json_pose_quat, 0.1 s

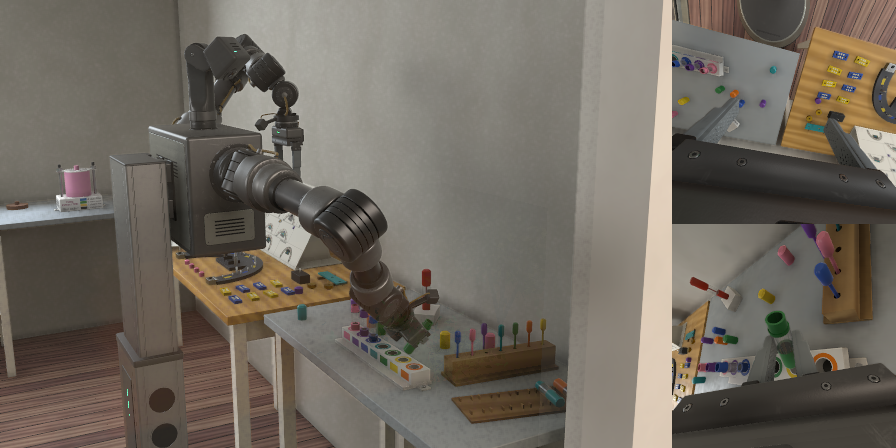R 414 -386 106, 68 46 -58, 17 -86 -48, 22. L 331 159 422, 0 0 -100, 0 100 0, 110. Base. Camera -492 -1811 734, 43 88 -21, 90 -44 -2
{"right": {"position": [0.414, -0.386, 0.106], "rotation": [0.264, -0.889, 0.018, -0.375], "gripper": 0.022}, "left": {"position": [0.331, 0.159, 0.422], "rotation": [0.000, 0.000, -1.000, 0.000], "gripper": 0.110}, "base": [0.000, 0.000, 0.000]}

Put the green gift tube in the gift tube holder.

{"right": {"position": [0.406, -0.364, 0.108], "rotation": [0.239, -0.873, -0.051, -0.422], "gripper": 0.020}}
